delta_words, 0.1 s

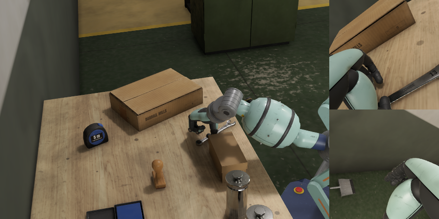R 274 471 1568, 0 100 0, -82 0 57, 96, tips 15 -12 123, 21 106 124, 4 106 125, -13 107 122. L 70 825 1094, -6 100 6, 67 8 -74, 15, tips 17 -26 104, 17 -69 107, 6 -43 75, -10 -40 66. Camera 1726, -3 55 84, 100 6 0

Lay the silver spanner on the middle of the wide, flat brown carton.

R left 2 L right 1 up 7 tipaway 0 open 2t500502504i500501500m500500500r500500500
